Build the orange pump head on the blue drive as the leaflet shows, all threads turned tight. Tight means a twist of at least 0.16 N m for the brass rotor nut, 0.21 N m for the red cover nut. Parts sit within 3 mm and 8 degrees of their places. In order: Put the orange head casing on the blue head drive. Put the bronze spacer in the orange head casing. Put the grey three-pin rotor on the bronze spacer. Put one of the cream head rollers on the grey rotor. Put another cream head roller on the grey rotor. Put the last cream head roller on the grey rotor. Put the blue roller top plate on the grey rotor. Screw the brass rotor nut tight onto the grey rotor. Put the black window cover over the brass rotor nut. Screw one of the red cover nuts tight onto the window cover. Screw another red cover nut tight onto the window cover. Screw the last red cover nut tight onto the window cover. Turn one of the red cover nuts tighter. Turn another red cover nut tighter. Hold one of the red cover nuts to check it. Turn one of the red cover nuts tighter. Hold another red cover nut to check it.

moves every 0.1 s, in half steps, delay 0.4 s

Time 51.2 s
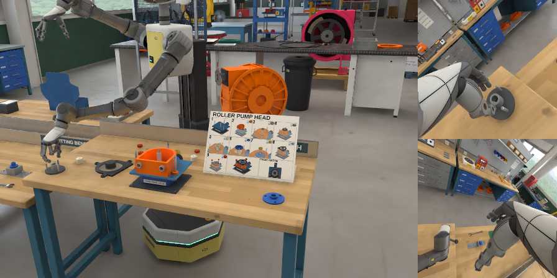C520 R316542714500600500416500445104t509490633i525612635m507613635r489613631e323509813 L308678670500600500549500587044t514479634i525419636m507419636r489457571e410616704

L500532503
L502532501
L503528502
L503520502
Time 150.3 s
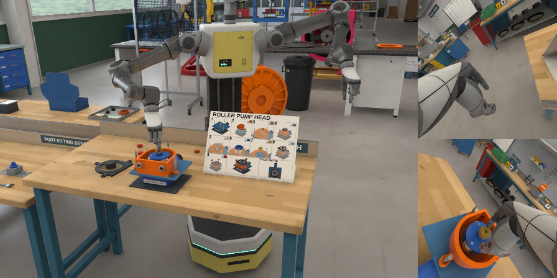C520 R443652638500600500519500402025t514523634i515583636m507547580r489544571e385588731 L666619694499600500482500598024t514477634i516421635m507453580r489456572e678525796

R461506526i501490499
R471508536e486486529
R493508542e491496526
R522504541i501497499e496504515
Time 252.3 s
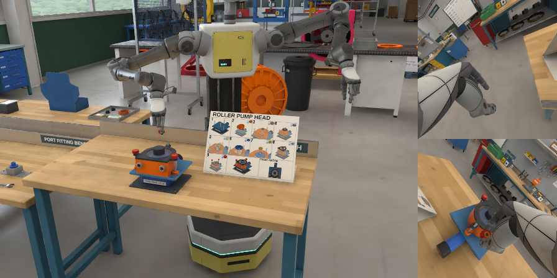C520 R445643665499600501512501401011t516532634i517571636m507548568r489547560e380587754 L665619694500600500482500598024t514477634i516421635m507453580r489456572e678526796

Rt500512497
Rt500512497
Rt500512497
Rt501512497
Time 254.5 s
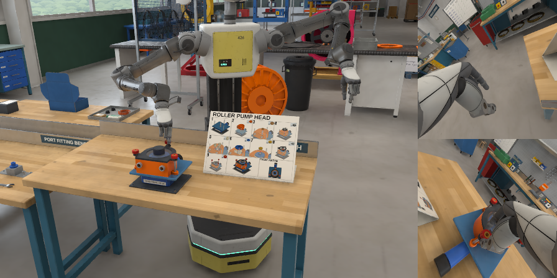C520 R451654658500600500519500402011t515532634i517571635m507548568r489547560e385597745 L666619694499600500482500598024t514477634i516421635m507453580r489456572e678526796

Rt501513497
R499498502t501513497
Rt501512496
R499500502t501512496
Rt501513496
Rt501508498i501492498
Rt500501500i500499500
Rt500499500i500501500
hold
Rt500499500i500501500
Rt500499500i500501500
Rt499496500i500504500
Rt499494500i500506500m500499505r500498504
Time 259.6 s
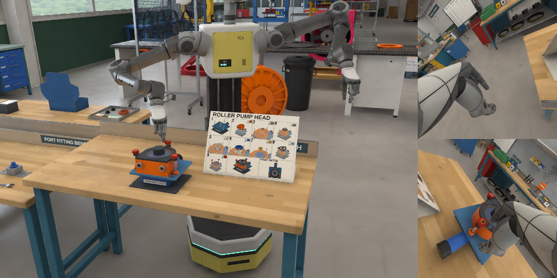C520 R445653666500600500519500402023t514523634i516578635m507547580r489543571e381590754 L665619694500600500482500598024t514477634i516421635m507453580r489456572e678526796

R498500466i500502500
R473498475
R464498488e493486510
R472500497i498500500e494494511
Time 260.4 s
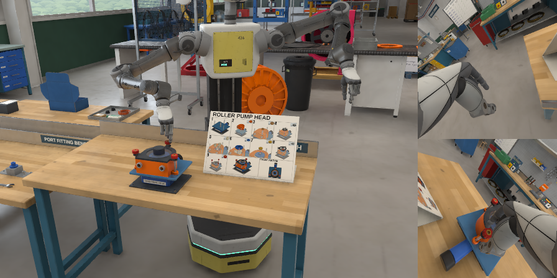C520 R452652661500600500519500402025t514524634i517582636m507547580r489543571e384595747 L666619694499600500482500598024t514477634i516421635m507453580r489456572e678525796

Ri500492499
R488502509i500491499
R472502511i500491499
R462504517i501490499
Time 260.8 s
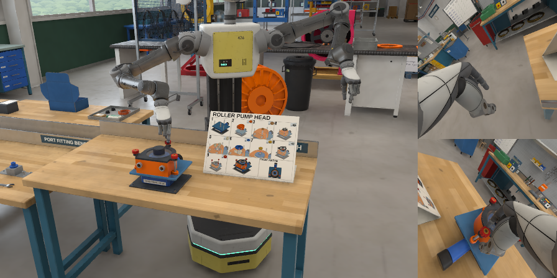C520 R450652661500600499519500402025t514523634i516583636m507547580r489543571e384595748 L666619694499600500482500598024t514477634i516421635m507453580r489456572e678526796

R470506527i501492499
R489506534
R514500535i500497500
R534498525i500504501
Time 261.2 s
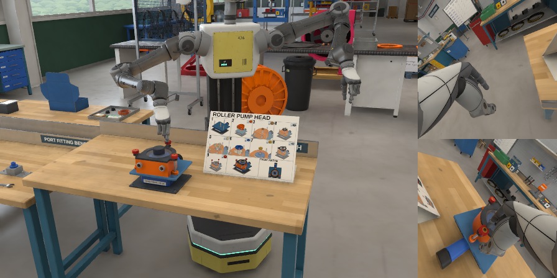C520 R448652661500600499519499402024t514523634i515580635m507547580r489543571e382593749 L666619694499600500482500598024t514477634i516421635m507453580r489456572e678525796

R550500507i500505501e519542482
R547498487
R524498471i500505501
R498500466
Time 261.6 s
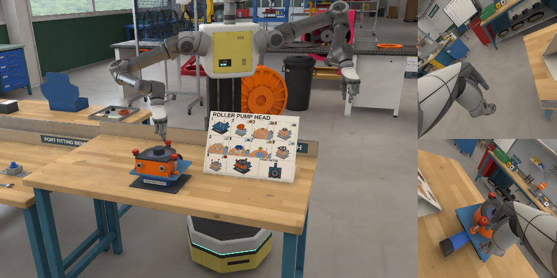C520 R446653668500600500518500402020t514523634i516572634m507547580r489543571e381590754 L665618694500600500482500598024t514477634i516421635m507453580r489456572e678526796

R473500475
R457498488i499503500
R450500500
R454504515i498495499
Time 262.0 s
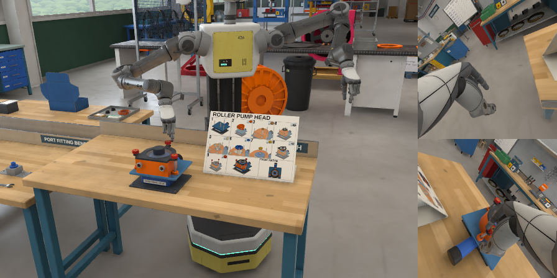C520 R454653665499600500518500402022t514524634i517577635m507547580r489543571e385598749 L666619694499600500482500598024t514477634i516421635m507453580r489456572e678526796

R469504529i499493499e489484532
R489504534i499492499
R514500535i500494499
R534498525500500500500i500497500
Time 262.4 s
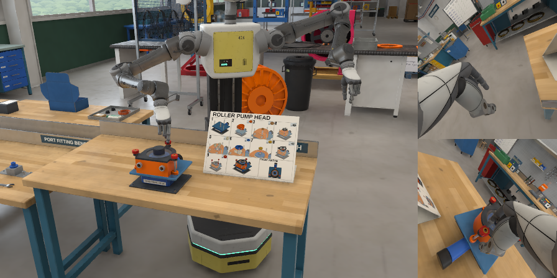C520 R448652661500600500519500402026t514524634i517584636m507547580r489543571e383593749 L666619694499600500482500598024t514477634i516421635m507453580r489456572e678525796

R550500507i501501500
R547500487
R525498469i500504501
R498500466e509512474
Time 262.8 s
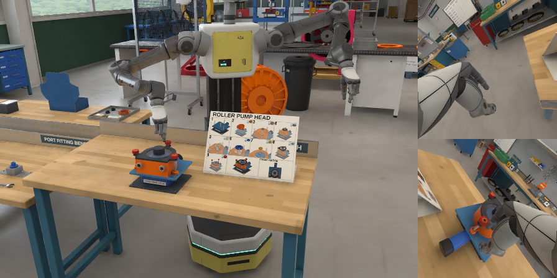C520 R446653668500600500519500402022t514523634i515577635m507547580r489543571e381591755 L665618694500600500482500598024t514477634i516421635m507453580r489456572e678526796

R473498475e498494496
R456498489e489478512
R449500502i498500500
R456504515
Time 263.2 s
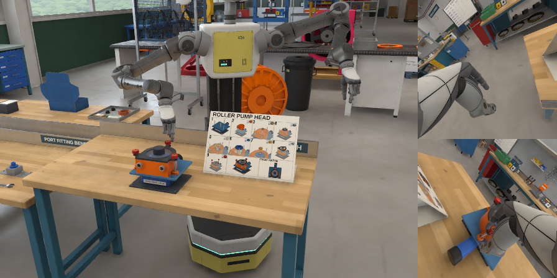C520 R455653665500600500518500402022t514523634i517577635m507547580r489543571e385597748 L666619694499600500482500598024t514477634i516421635m507453580r489456572e678526796

R468506526i499494499
R488506533i500493499
R514500535i501495499
R535496526
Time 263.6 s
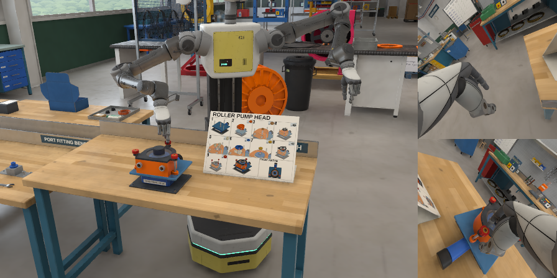C520 R448652661500600499519499402025t514524634i516583636m507547580r489543571e383594749 L666619694499600500482500598024t514477634i516421635m507453580r489456572e678525796

R550498510i501501500
R550498487i500503501e523544465
R525500469e519532464
R498500466
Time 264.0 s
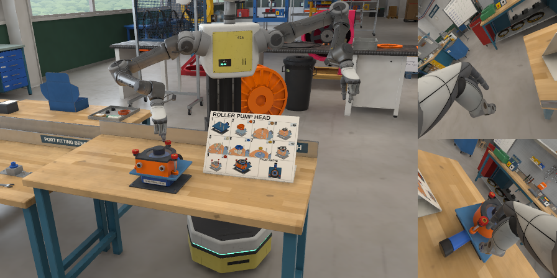C520 R446653667500600500519500402022t514523634i516577635m507547580r489543571e381591755 L665618694500600500482500598024t514477634i516421635m507453580r489456572e678526796

R472498477
R456498489
R449500502
R456504515i499495499
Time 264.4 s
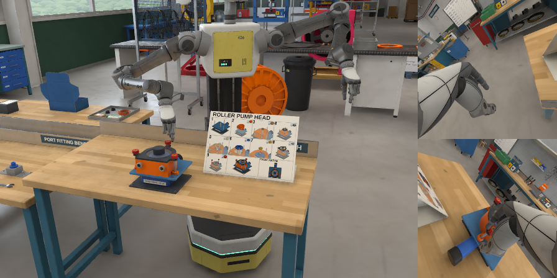C520 R455653665500600500518500402023t514523634i516578635m507547580r489543571e385598749 L666619694499600500482500598024t514477634i516421635m507453580r489456572e678526796

R470506527i500493499
R489504534i500493499e494496528
R514500535i500495500
R534498525i500498500
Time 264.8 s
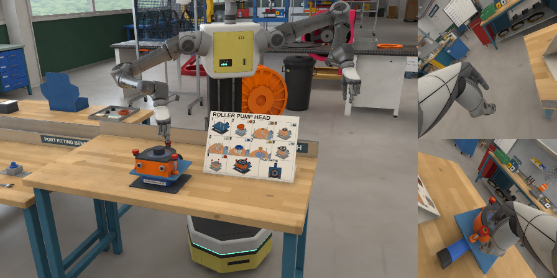C520 R448652661500600499519499402025t514524634i516583636m507547580r489543571e383593749 L666619694499600500482500598024t514477634i516421635m507453580r489456572e678525796

R550500507i500501500
R548500489
R525498469i500505501
R497498463i500504501
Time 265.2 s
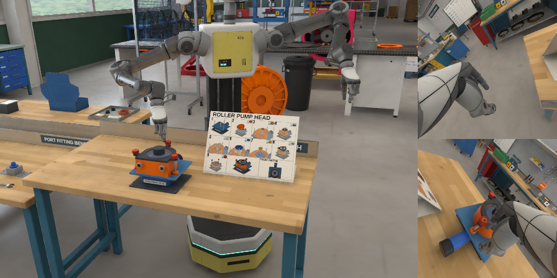C520 R446653667500600500519500402022t514523634i516576635m507547580r489543571e381592755 L665618694500600500482500598024t514477634i516421635m507453580r489456572e678526796

R473498475e498492493
R464498488e491486508
R471500499i498500500
Ri499496499
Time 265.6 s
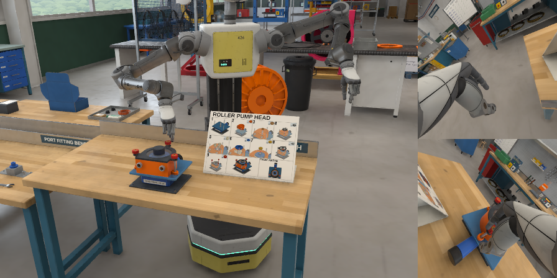C520 R455653665500600500518500402022t514523634i516577635m507547580r489543571e385598749 L666619694499600500482500598024t514477634i516421635m507453580r489456572e678526796

Ri499494499
Ri500492499
Ri500491499
Ri500491499
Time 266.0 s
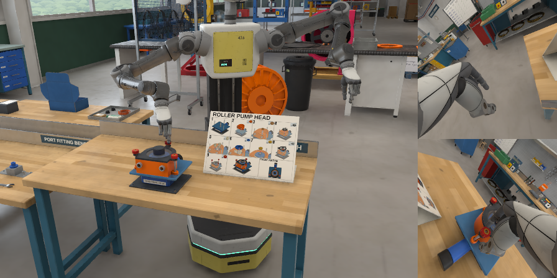C520 R450653661500600500519500402026t514524634i517584636m507547580r489543571e384596748 L666619694499600500482500598024t514477634i516421635m507453580r489456572e678525796

R490502507i500490499
R474502511i501489499
R465502517
R471504529i501489499
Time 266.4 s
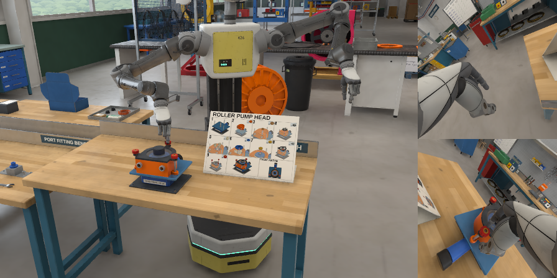C520 R450653661500600499519499402025t514523634i516583636m507547580r489543571e384596748 L666619694499600500482500598024t514477634i516421635m507453580r489456572e678526796

R491506536
R514502535
R534498525i500504501
R548498506i500506501e520540480
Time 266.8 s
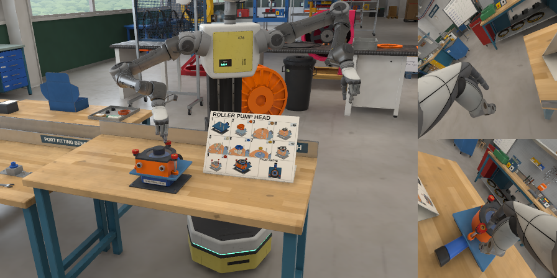C520 R446653662500600499519499402023t514523634i516578635m507547580r489543571e382593751 L666619694499600500482500598024t514477634i516421635m507453580r489456572e678525796

R547498487i500506501
R526500472
R498500466
R473498475
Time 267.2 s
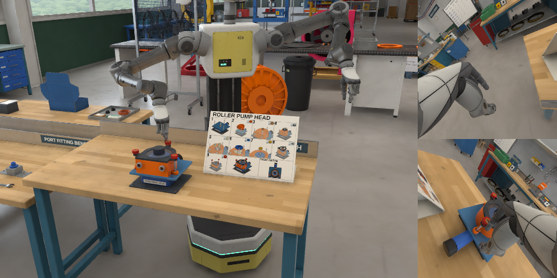C520 R448653669500600500519500402020t514523634i516572635m507547580r489543571e382593755 L665619694500600500482500598024t514477634i516421635m507453580r489456572e678526796

R458498489
R449500502i498499499
R455502517i498494499e486478529
R469504529i499492499
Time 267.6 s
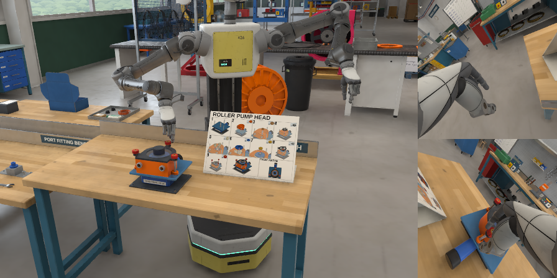C520 R454654663500600500519500402022t514524634i517577636m507547580r489543571e385599748 L666619694499600500482500598024t514477634i516421635m507453580r489456572e678526796

R489502534i500491499
R514500535i501494499
R537498525i501498500
R550500507i500501500
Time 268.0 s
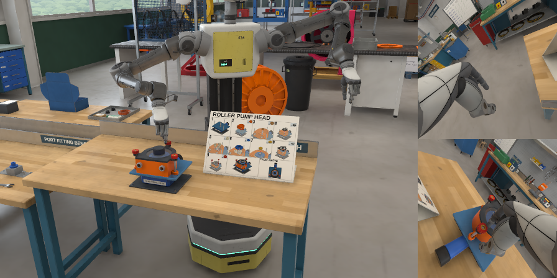C520 R446653662500600500519500402026t514523634i515584636m507547580r489543571e382593751 L666619694499600500482500598024t514477634i516421635m507453580r489456572e678525796

R547498487i500503501
R526498472e519530464
R498500466
R473500475
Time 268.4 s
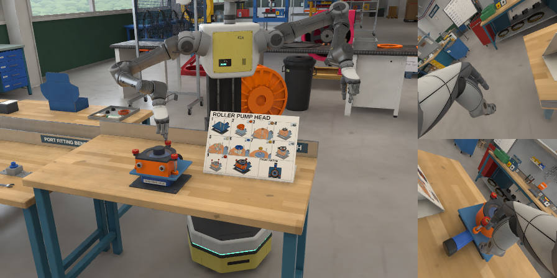C520 R448653669500600500518500402021t514523634i516575635m507547580r489543571e382593755 L665619694500600500482500598024t514477634i516421635m507453580r489456572e678526796

R457498488
R449500502
R455502517i499494499
R469504529i499492499
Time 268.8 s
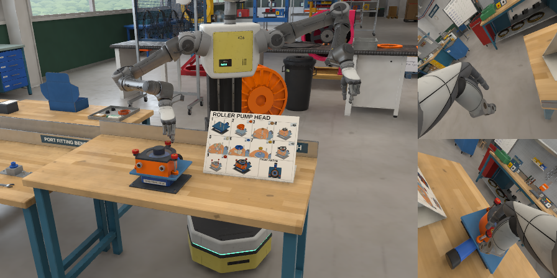C520 R454654663500600500519500402022t514524634i517577636m507547580r489543571e385599748 L666619694499600500482500598024t514477634i516421635m507453580r489456572e678526796

R489502534i500491498e494494528
R514500535i501493499e501510518
R535498526e509522502
R551500508i500501501e518536479
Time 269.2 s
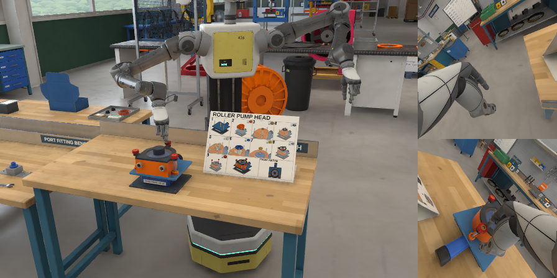C520 R446653662500600500519500402026t514524634i516584636m507547580r489543571e382593751 L666619694499600500482500598024t514477634i516421635m507453580r489456572e678525796

R547500487e523538462
R524500471i500504501e517524460
R496498465i500502500e509506472
R473498475e496490492
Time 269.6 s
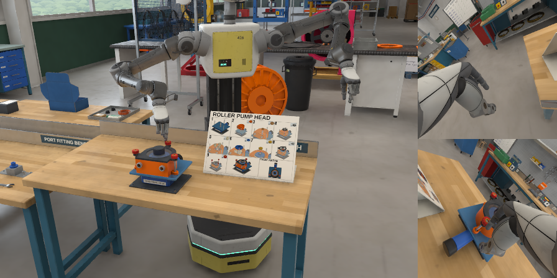C520 R448654669500600500518500402021t514523634i516575635m507547580r489543571e382594755 L665619694500600500482500598024t514477634i516421635m507453580r489456572e678526796

R464498488
R472500497
hold
R492502504i499494499
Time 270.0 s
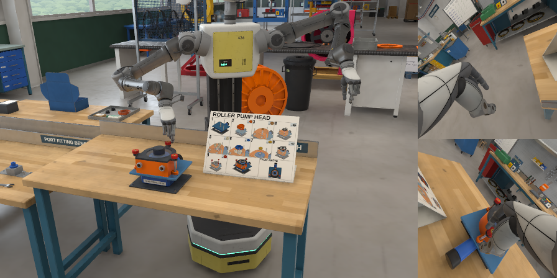C520 R454654663500600500519500402022t514524634i517577635m507547580r489543571e386599748 L666619694499600500482500598024t514477634i516421635m507453580r489456572e678526796

Ri499493499
Ri499492499
Ri500491499
R495502506i501490499
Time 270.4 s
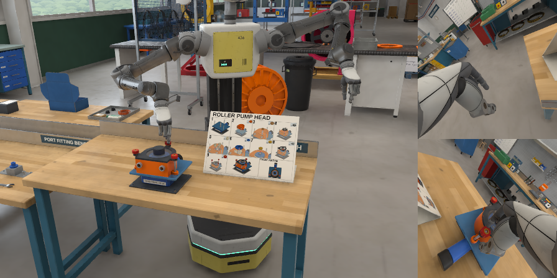C520 R450653661500600500519500402025t514524634i517583636m507547580r489543571e384597748 L666619694499600500482500598024t514477634i516421635m507453580r489456572e678525796

Ri501490499
R490502507i501489499
R477502511i501488499
R473498513i501487499
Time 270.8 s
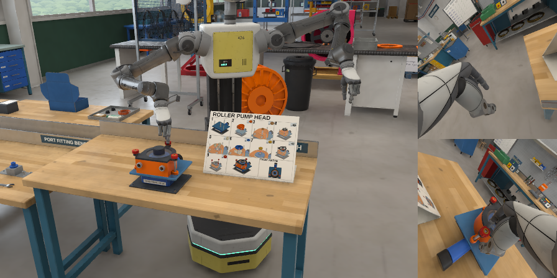C520 R450653661500600499519499402025t514523634i515582635m507547580r489543571e384597749 L666619694499600500482500598024t514477634i516421635m507453580r489456572e678526796

R483492512
R501492498t500498500i501493499
R524502478
R531512471
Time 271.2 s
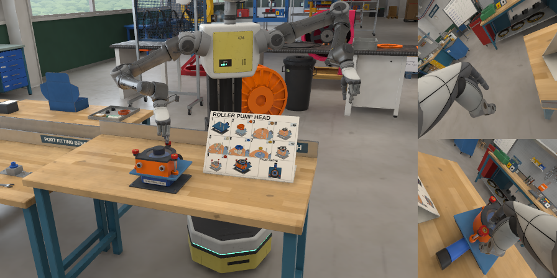C520 R448653661500600499519499402025t514523634i515581636m507547580r489543571e383595750 L666619694499600500482500598024t514477634i516421635m507453580r489456572e678525796

R519518484i500502500
R504518498i500507501
R498508503i500507501
Ri499506501
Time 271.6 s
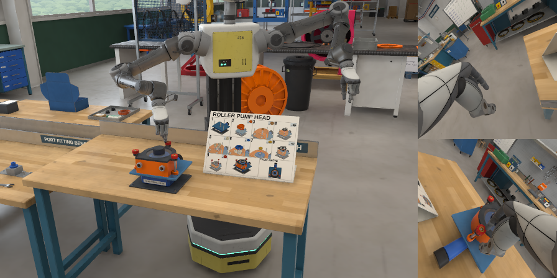C520 R448652659500600500518500402020t514522634i517571634m507547580r489543571e384595747 L665618694500600500482500598024t514477634i516421635m507453580r489456572e678526796

Ri499504500
Rt501504500i500497500
Rt501507500i500493500
Rt502510500i500490500
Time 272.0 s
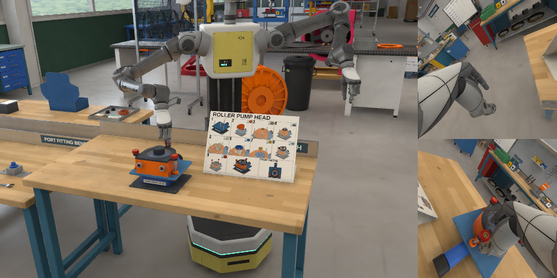C520 R451656657500600500519500402023t514522634i517576635m507547580r489543571e386599745 L666619694499600500482500598024t514477634i516421635m507453580r489456572e678526796

Rt502511500i501489500
Rt501504500
Rt500509497i501491497m500500499r500500499
Rt502522492i503479491m500500496r500500497
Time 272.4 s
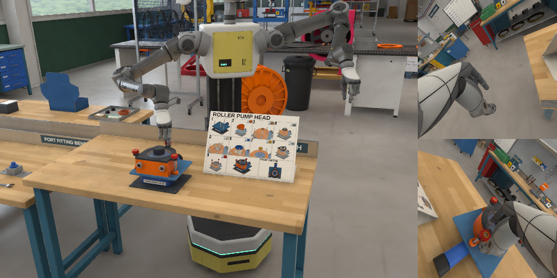C520 R451656657500600500519500402020t514525634i517575635m507547580r489543571e386599745 L665619694499600500482500598024t514477634i516421635m507453580r489456572e678526796

Rt503532487i505469485r500500497
Rt503531488i505470487m500500497r500500497
R500496503t504533487i505469486m500500497r500500497
Rt504532487m500500497r500500497
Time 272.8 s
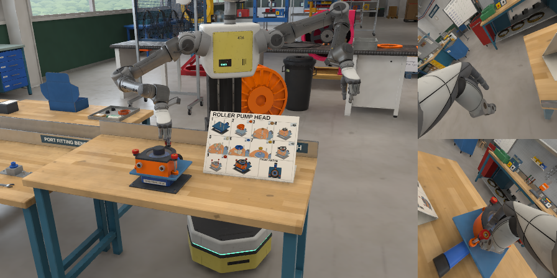C520 R451655657500600500519500402012t515530634i517569636m507547580r489544571e386599745 L665619694500600500482500598024t514477634i516421635m507453580r489456572e678526796

Rt503532487m500500497r500500497
Rt503532487m500500497r500501497
Rt504532487m500500497r500501497
Rt504532487m500500497r500501497
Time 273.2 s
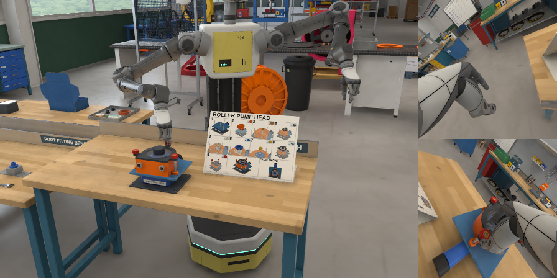C520 R451656657500600500518500402010t515531634i518568635m507547575r489544567e386599745 L665619694500600500482500598024t514477634i516421635m507453580r489456572e678526796

Rt504532487m500500497r500501498
Rt504532487m500501498
R500494503t504532487m500501498r499502499
Rt504532487
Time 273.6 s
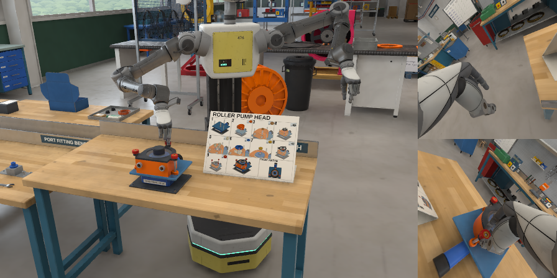C520 R451656657500600500519500402011t515531634i517568635m507547571r489544563e386599745 L665619694500600500482500598024t514477634i516421635m507453580r489456572e678526796

Rt504532487
Rt504532487
Rt504532487
Rt504532487
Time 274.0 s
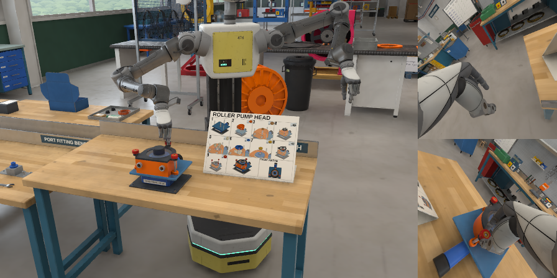C520 R451656657500600500519500402011t515531634i517568635m507548568r489547560e386599745 L665619694500600500482500598024t514477634i516421635m507453580r489456572e678526796

R500494503500504500500t504532487e506510499
R500496503500538500500t503532487e526546499
R500496503500576500500t503532487
R500494503500596500500t503532487e569592471
R503496502500600500500t503532487e565566443
R503496502500600503500t503532487e545518406
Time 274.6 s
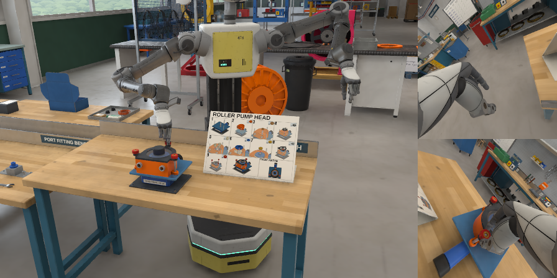C520 R451656657500600500514500401011t515531634i517568635m507548567r488547560e386599745 L665619694500600500482500598024t514477634i516421635m507453580r489456572e678525796

R503494502500598503500t503532487e535486389
R504494501502586501500t503531488e525458386
R506496502502570501500t503531488e505404372
R503496502502564501500t503531488i506468486e502376370
